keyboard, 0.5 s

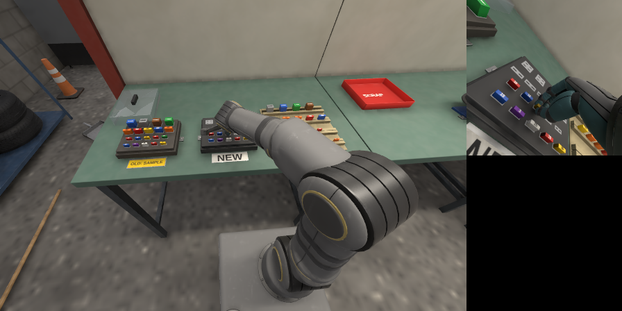R -20 456 474, 2 99 11, -5 -11 99, 0, tips 12 34 104, 20 45 105, 5 46 104. Base. Camera 505, 0 78 62, 100 0 0

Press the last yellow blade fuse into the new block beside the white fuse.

> f2 thumb 0 0 -1
